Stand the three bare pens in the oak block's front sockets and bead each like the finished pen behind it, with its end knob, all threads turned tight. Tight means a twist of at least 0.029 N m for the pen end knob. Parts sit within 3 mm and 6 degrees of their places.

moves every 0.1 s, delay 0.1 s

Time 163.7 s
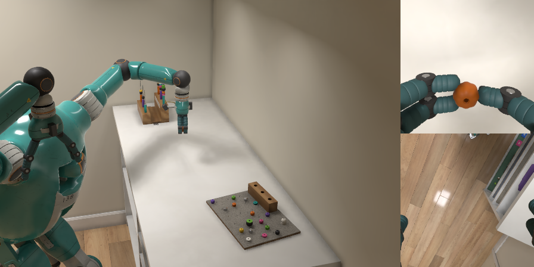C525 R399649518500600500570500571126t500425646i512574647m488574647e353628472 L479709695500600500495500600015t500518629i512485631m488485630e413652732

B470535499
B471535499
B472533500
B475530500
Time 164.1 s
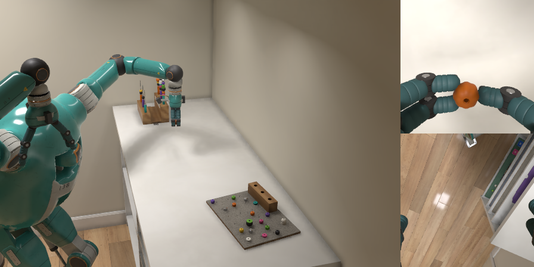C525 R390649536500600500571500571126t500425646i512574647m488574647e344628491 L470709713501600500495500600015t500518629i512485631m488485630e405652750

B478526500
B482521500
B485517500
B490512500
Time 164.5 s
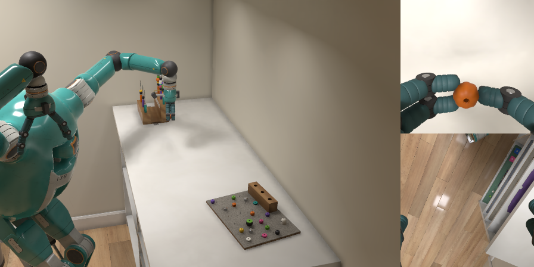C525 R384649551500600500571500571126t500425646i512574647m488574647e338628505 L464709728501600500495500600015t500518629i512485631m488485630e399652765

B495506500
hold
hold
hold
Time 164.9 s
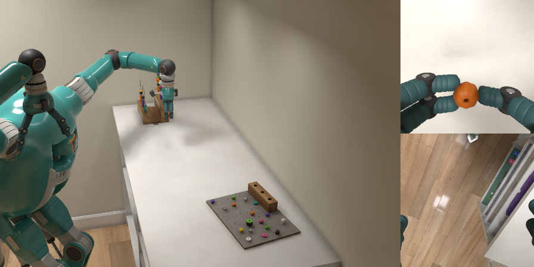C525 R382649555500600500571500571126t500425646i512574647m488574647e336628509 L463709732501600500495500600015t500518629i512485631m488485630e397652769

hold
hold
hold
hold
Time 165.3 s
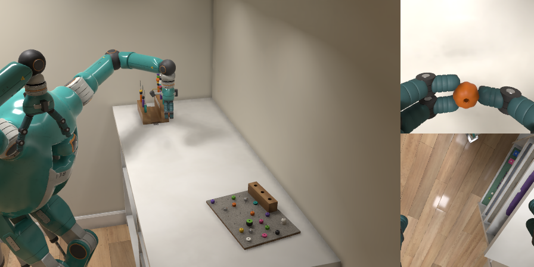C525 R383649555500600500571500571126t500425646i512574647m488574647e337628509 L463709731501600500495500600015t500518629i512485631m488485630e398652768

L495497510500501500500
L489493522500503500500
L483489533500505500500
L480487541500506500500
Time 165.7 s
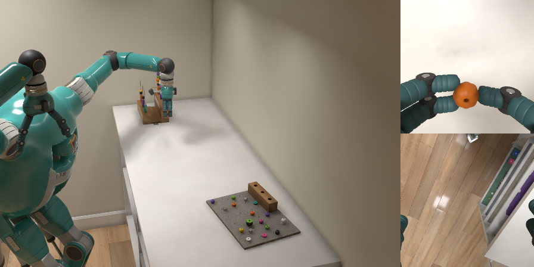C525 R383649554500600500571500571126t500425646i512574647m488574647e337628509 L461707736501600500497500600015t500518629i512485631m488485630e394654770

L478485546500506501500e466506507
L477484547500506501500e467496504
L476484547500507500500t500497498m500502500e468491502
L476484548500507500500e470485499
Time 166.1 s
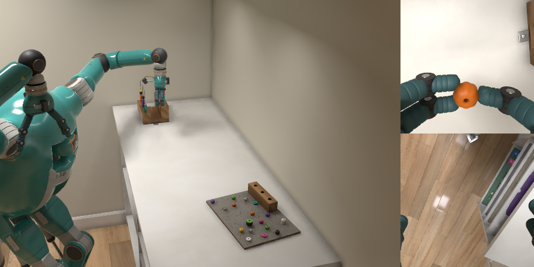C525 R383649554500600500571500571126t500425646i512574647m488574647e337628509 L451701755500600500507500600015t500518629i512485631m488485630e380657773

L477483548501507500500e473480497
L477483547501507500500e477479495
L477483547500507500500e481482495
L477485547500507500500e487489496
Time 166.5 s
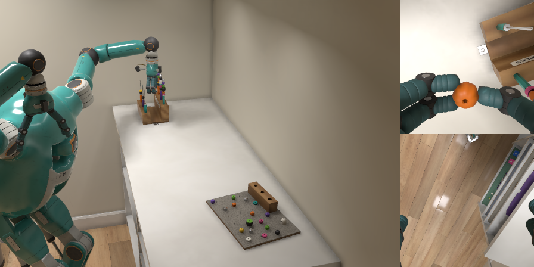C525 R383649554500600500571500571126t500425646i512574647m488574647e337628509 L441694776501600500517500599015t500517629i512485631m488485631e367649771

L477486548501507500500e490489496
L477489548501507500500e494491497
L477496549501507500500
L477505548500507500500
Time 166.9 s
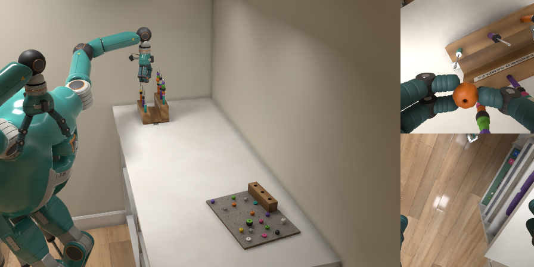C525 R383649554500600500571500571126t500425646i512574647m488574647e337628509 L431688797501600500527500596015t500517629i512485631m488485631e363644770

L479512544500507500500
L482516539501506500500
L486514529501505500500
L490510519501503500500
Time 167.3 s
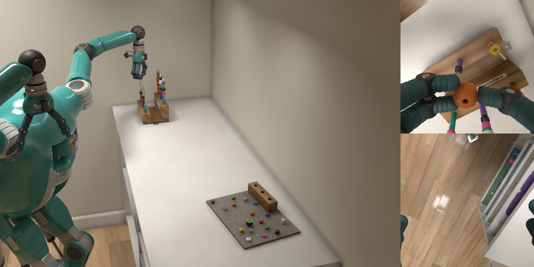C525 R383649555500600500571500571126t500425646i512574647m488574647e336628509 L421692817501600499536500593015t500517629i512485631m488485631e364645770

L496505509
hold
hold
hold
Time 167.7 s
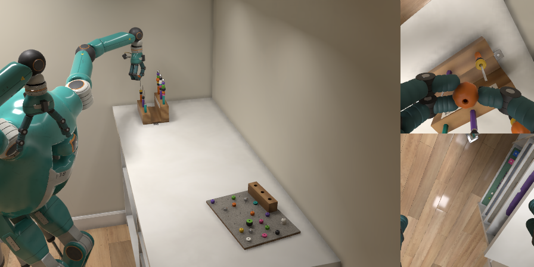C525 R383649554500600500571500571126t500425646i512574647m488574647e337628509 L419694822501600500539500592015t500517629i512485631m488485631e365646770

L501501506
L503502513
L504503513e517504503
L504503510e513505502
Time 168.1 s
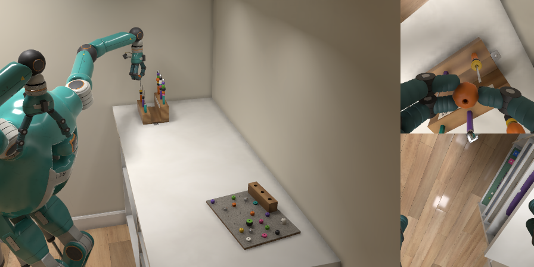C525 R382649554500600500571500571126t500425646i512574647m488574647e337628509 L419695825500600500539500592015t500517629i512485631m488485631e368646771

L502505506
L500506502
L499506501
L500506500
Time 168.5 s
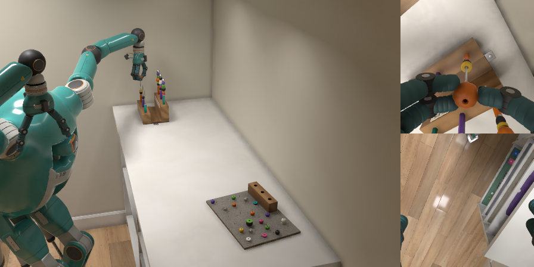C525 R383649554500600500571500571126t500425646i512574647m488574647e337628509 L420697828500600500539500592015t500517629i512485631m488485631e372648771

L501506500t500498499i500503498m500503498
L500506500
hold
hold
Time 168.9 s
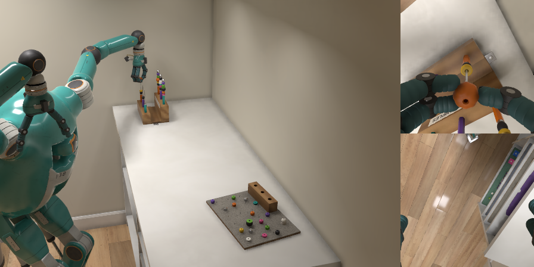C525 R383649554500600500571500571126t500425646i512574647m488574647e337628509 L420700828500600500539500592015t500518629i512485630m488486630e371649771

hold
L500507500
L500516500
L500521501
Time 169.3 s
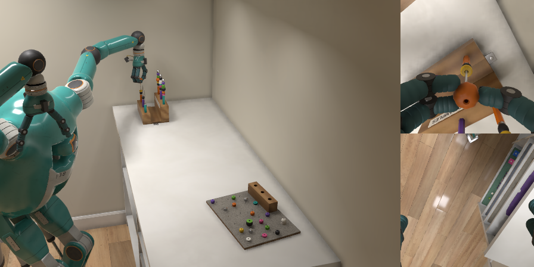C525 R383649554500600500571500571126t500425646i512574647m488574647e337628509 L420701828500600500539500592015t500518629i512485630m488486630e371649772

L500521500
L500518500
L500513500
L500507500
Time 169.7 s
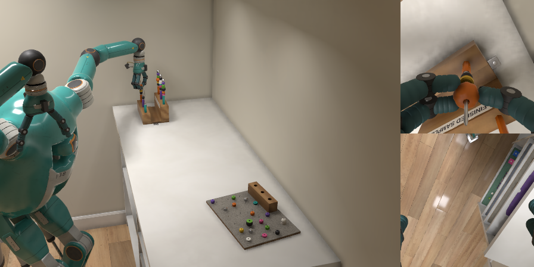C525 R383649554500600500571500571126t500425646i512574647m488574647e337628509 L420710828500600500539500592015t500518629i512485630m488486630e370652772

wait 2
L500500500
Li500502499m500502499
Lt500499500i500501500m500501500
Lt500501500i500499500m500499500
Lt500502500i500498500m500498500
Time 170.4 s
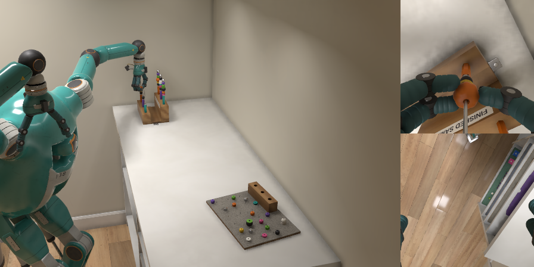C525 R383649554500600500571500571126t500425646i512574647m488574647e337628509 L420712828501600500539500592016t500518629i512485630m488485631e370652772

Lt500504500i500496500m500496500
Lt500505500i500495500m500495500
Li500495500m500494500
Lt500502500
Li500498500
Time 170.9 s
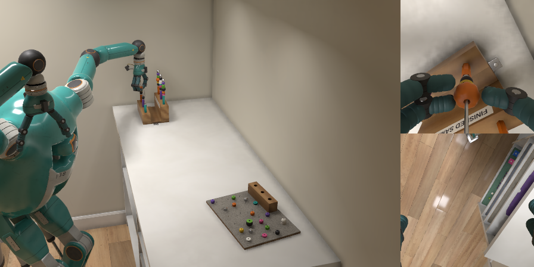C525 R383649554500600500571500571126t500425646i512574647m488574647e337628509 L420712828501600500539500592026t500523629i512480630m488480631e370652772

hold
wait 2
L500498500
L500489500
L500477500e503495500
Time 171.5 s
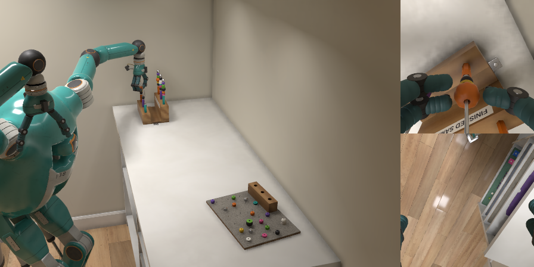C525 R383649554500600500571500571126t500425646i512574647m488574647e337628509 L420711828501600500539500592029t500524629i512478630m488478631e370652772

L501464499500501501500e506491498
L502456495t500495500i500504500m500504500e506486497
L508463479500502500500t500497500i500501500m500501500
L514473463500504500500t500496499i500502499m500502499
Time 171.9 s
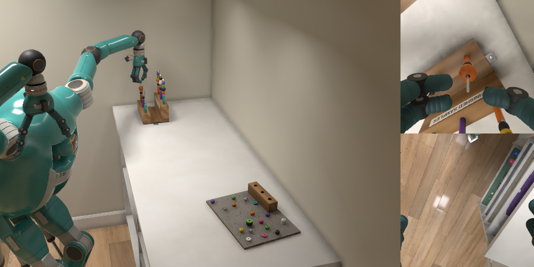C525 R383649554500600500571500571126t500425646i512574647m488574647e337628509 L421697827500600500540500592027t500523629i512479630m488478631e371648771

L517481454500505501500t500501500i500501500m500501500
L518486451500505500500t500499500i500502500m500502500
L519489450499505500500t500499499i500502499m500502499e492490496
L519490450499505500500t500500501i500500501m500500501e498491497
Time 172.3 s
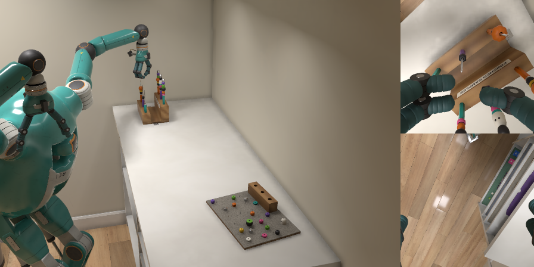C525 R383649554500600500571500571126t500425646i512574647m488574647e337628509 L428688808500600501546499589023t500521629i512481630m488481630e365644770

L520493449499506500500t500498500i500501500m500501500e501496499
L520498449499506500500t500498501i500501501m500502501e504499500
L520504450499505500500t500499500i500501500m500501500e508500501
L519509451499505500500t500501500e511501501
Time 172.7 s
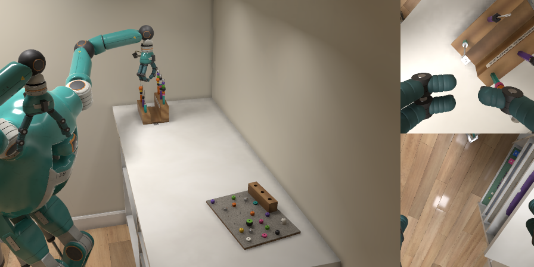C525 R383649554500600500571500571126t500425646i512574647m488574647e337628509 L436685786500600501553499585020t500519629i512482630m488482630e365641769

L519513451499505500500t500500501i500501500m500501500e513501501
L519516451500506500500t500499500e517501501
L520517451500506500500t500499500e521501501
L519517452499505500500
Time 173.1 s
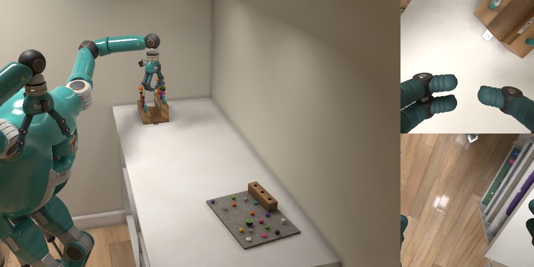C525 R383649554500600500571500571126t500425646i512574647m488574647e337628509 L445690764500600501559500580018t500519630i512483631m488483631e371641769

L518516455499504500500
L516514460499504500500
L512510469500504500500
L508507479
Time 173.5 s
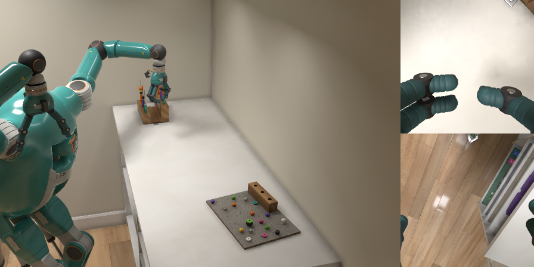C525 R383649554500600500571500571126t500425646i512574647m488574647e337628509 L452697744499600500565500576018t500518629i512483631m488483631e382641769

L504504490499501499500
hold
hold
hold
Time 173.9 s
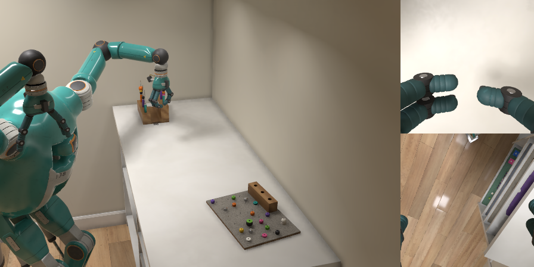C525 R383649554500600500571500571126t500425646i512574647m488574647e337628509 L454699739500600500567500574018t500518629i512483631m488483631e386641768

hold
B502498500
B504495500
B507491500
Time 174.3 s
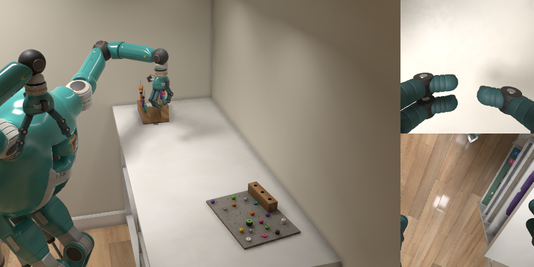C525 R383649554500600500571500571126t500425646i512574647m488574647e337628509 L455699738500600500567500574018t500518629i512483631m488483631e386641768

B511487500
B514483500
B517479500
B519476500
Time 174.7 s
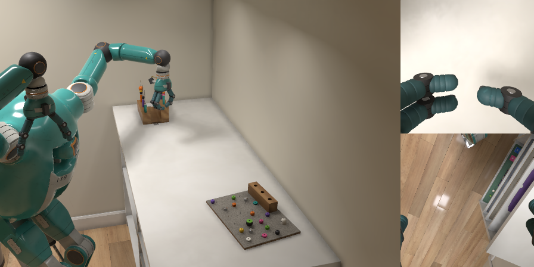C525 R386649547500600500571500571126t500425646i512574647m488574647e339628502 L458699731500600500567500574018t500518629i512483631m488483631e388641762

B521474500
B523471500
B525469500
B527467500
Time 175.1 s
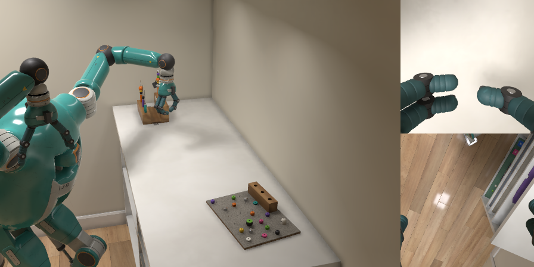C525 R392649532500600500571500571126t500425646i512574647m488574647e345628489 L463699717500600500567500574018t500518629i512483631m488483631e394641748

B529466500
B530464500
B530463500
B531462500
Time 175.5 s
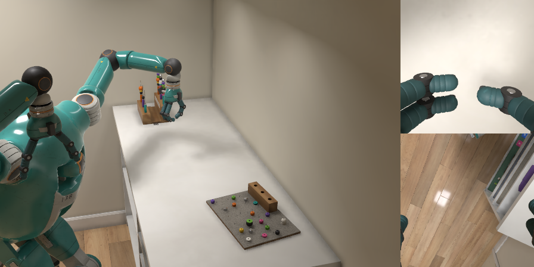C525 R399649514500600500571500571126t500425646i512574647m488574647e352628470 L471699698500600500567500574018t500518629i512483631m488483631e401641730

B531461500
B531462500
B531462500
B530464500
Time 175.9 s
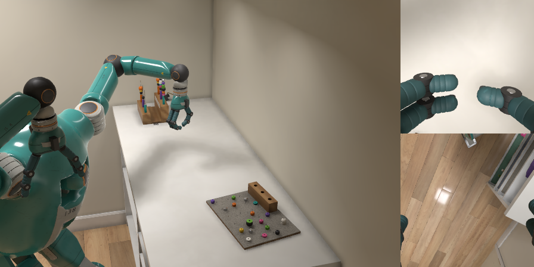C525 R407649493500600500571500571126t500425646i512574647m488574647e360628450 L479699678500600500567500574018t500518629i512483631m488483631e410641710

B529465500
B527466500
B525468500
B524471500
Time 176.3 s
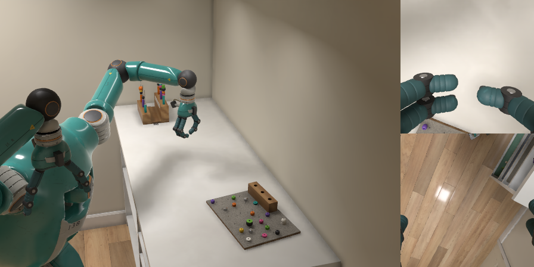C525 R415649475500600500571500571126t500425646i512574647m488574647e368628432 L487699659500600500567500574018t500518629i512483631m488483631e417641691

B522474500
B519476500
B517479500
B514483500
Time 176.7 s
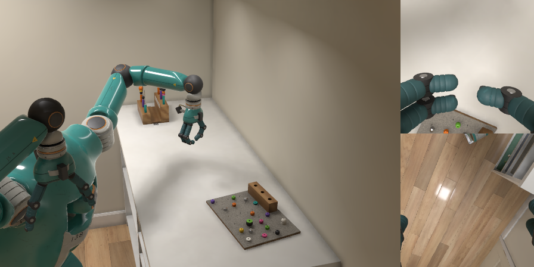C525 R421649462500600500571500571126t500425646i512574647m488574647e374628417 L492699646500600500567500574018t500518629i512483631m488483631e423641677

B511487500
B508490500
B505494500
hold
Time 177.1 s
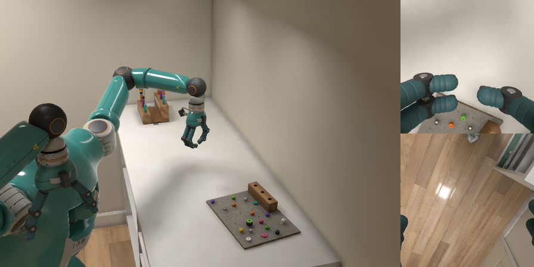C525 R423649455500600500571500571126t500425646i512574647m488574647e377628410 L495699639500600500567500574018t500518629i512483631m488483631e426641670

hold
hold
L507503491500502500500
L515507480500505500500
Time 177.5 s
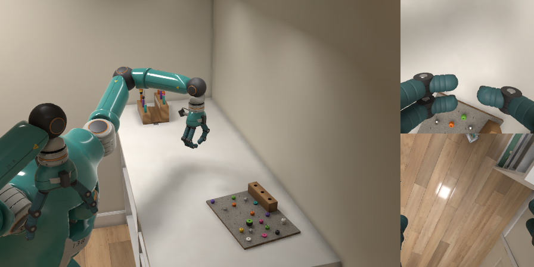C525 R423649455500600500571500571126t500425646i512574647m488574647e377628409 L495699639500600500567500574018t500518629i512483631m488483631e426641669

L523511471500507500500
L529513465500509500500
L532514461500511500500
L533515459500511500500
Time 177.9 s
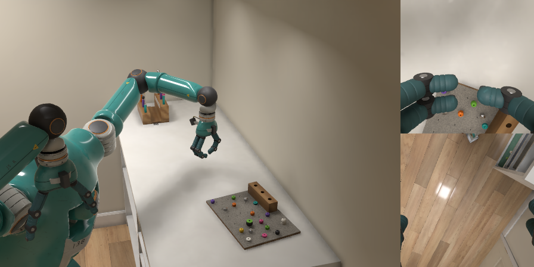C525 R423649455500600500571500571126t500425646i512574647m488574647e377628409 L506704626500600500575500566018t500518629i512483631m488483631e440643666

L533515458500511500500
L533515457500511499500
L532515458500511499500e541511472
L533515458500511500500e540511468
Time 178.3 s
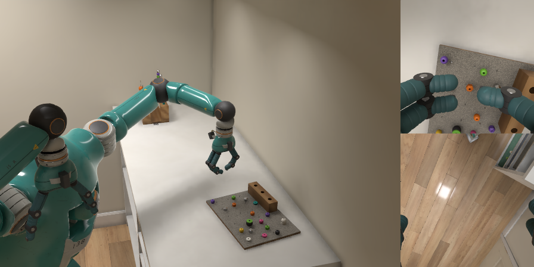C525 R423649455500600500571500571126t500425646i512574647m488574647e377628409 L521710607500600500585500552018t500518629i512483631m488483631e461648657

L533515458499511500500e538513465
L533516458499511499500e534513464
L533516458500511499500
L532514458500511499500
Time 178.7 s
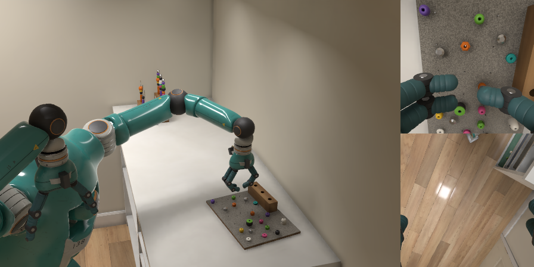C525 R423649455500600500571500571126t500425646i512574647m488574647e377628409 L536717589500600500593501537018t500518629i512483631m488483631e478654641

L532516458500511500500
L532516459500511500500
L527520465500509499500
L522525472499507499500
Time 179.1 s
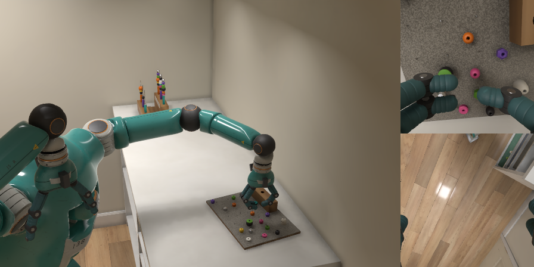C525 R423649455500600500571500571126t500425646i512574647m488574647e377628409 L550724571499600500598501521018t500518629i512483631m488483631e491660620

L513525484499504499500
L505520494500502499500
L502511499
hold
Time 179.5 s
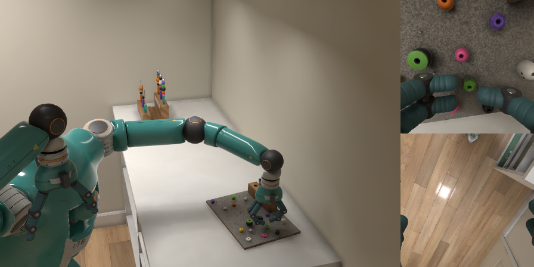C525 R423649455500600500571500571126t500425646i512574647m488574647e377628409 L555733565500600500599500515018t500518629i512483631m488483631e494667609

hold
hold
L502505499
L504510497
L503513497
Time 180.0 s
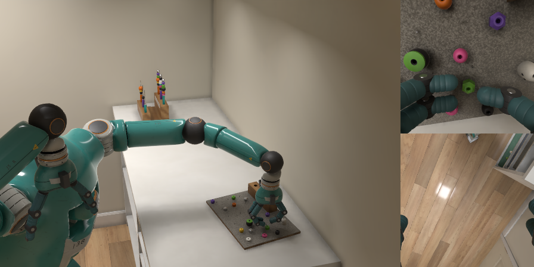C525 R423649455500600500571500571126t500425646i512574647m488574647e377628409 L555734565500600500599500515018t500518629i512483631m488483631e494668608

L501512499
L500508500
hold
hold
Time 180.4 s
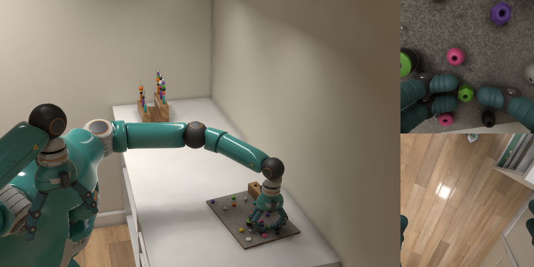C525 R423649455500600500571500571126t500425646i512574647m488574647e377628409 L556739564500600500599500515018t500518629i512483631m488483631e495670606

Lt500496500i500504500m500504500
Lt500495500i500505500m500505500
Li500505500m500505500
Lt500496500i500505500m500505500
Lt500497500i500505500m500505500
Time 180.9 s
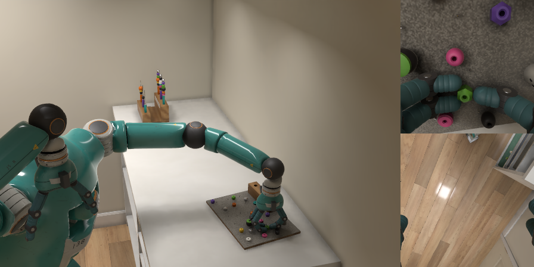C525 R423649455500600500571500571126t500425646i512574647m488574647e377628409 L556739564500600500599500515009t500514629i512487631m488487631e495670606

Lt500502500i500505500m500501500
Lt500500499i500501499m500501499
Lt500497498i500501498m500502498
Lt500497498i500500499m500501499
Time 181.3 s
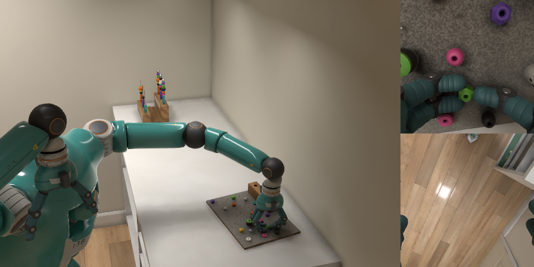C525 R423649455500600500571500571126t500425646i512574647m488574647e377628409 L556739564500600500599500515007t500515630i512491631m488490631e495670606

Lt500497499m500502500
Li500502499
Lm500502499
hold
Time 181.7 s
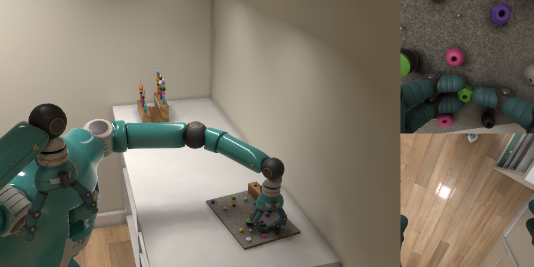C525 R423649455500600500571500571126t500425646i512574647m488574647e377628409 L556739564500600500599500515006t500513629i512490631m488490631e495670606

L500499500
L500490500m500502499
L500479501
L498467504500499500500
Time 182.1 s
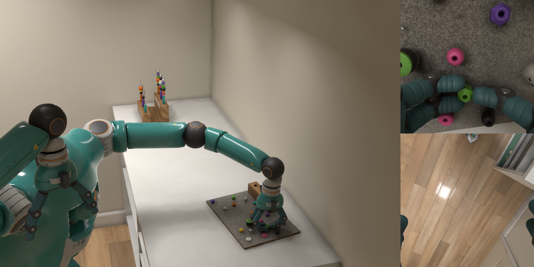C525 R423649455500600500571500571126t500425646i512574647m488574647e377628409 L556738564500600500599500515006t500513629i512490630m488490631e495670606

L494460510t500497499
L486468525500497500500
L478480540500495500500m500503499
L474489548500495500500i500503499
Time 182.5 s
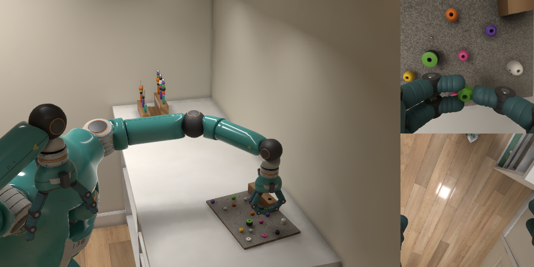C525 R423649455500600500571500571126t500425646i512574647m488574647e377628409 L553723569501600500598500518006t500513629i512490630m488490631e493662614

L473492549500495500500
L473493548499495501500e472485547
L473492549499494501500e470486543
L473492549500494500500e467488540
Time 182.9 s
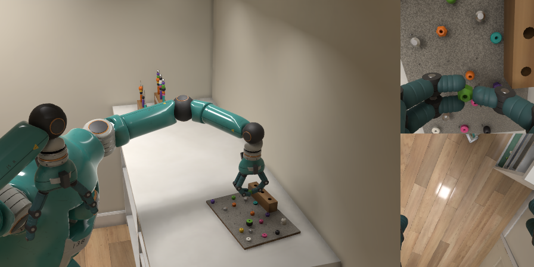C525 R423649455500600500571500571126t500425646i512574647m488574647e377628409 L541719590501600499597500525005t500513629i512490631m488490631e482656637

L472494549500495500500
L472492549500495501500
L473492549500495501500
L473493548500495501500
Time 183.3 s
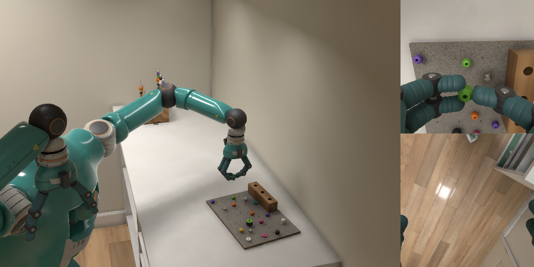C525 R423649455500600500571500571126t500425646i512574647m488574647e377628409 L528716612501600499594500534005t500513629i512490631m488490631e466651654

L473493547500495500500
L475493545500495500500
L478494541500495500500
L483495530500496501500
